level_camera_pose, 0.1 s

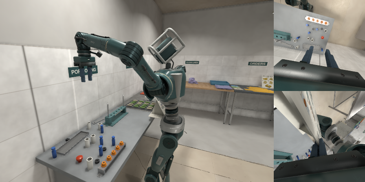R 242 346 1380, 12 68 -72, 80 -50 -33, 2. L -276 118 707, 0 100 0, -39 0 -92, 40. Base. Camera 638, 0 25 97, 100 -1 0
R561586595512568428580450467002 L431530427500600500461500408040 B500500500

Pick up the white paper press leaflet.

R571592595513568428580450467000
